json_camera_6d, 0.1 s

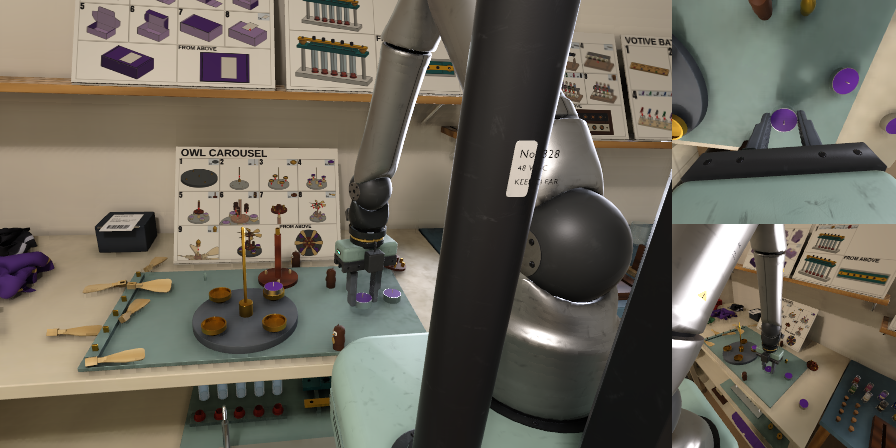R 53 144 841, -4 93 37, 92 -11 37, 37. Camera 1295, 4 -93 -36
{"arm": {"position": [0.053, 0.144, 0.841], "rotation": [-0.382, -0.352, 0.855, 0.924, -0.107, 0.368], "gripper": 0.037}}

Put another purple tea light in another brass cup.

{"arm": {"position": [0.010, 0.142, 0.819], "rotation": [-0.494, -0.336, 0.802, 0.869, -0.150, 0.472], "gripper": 0.031}}
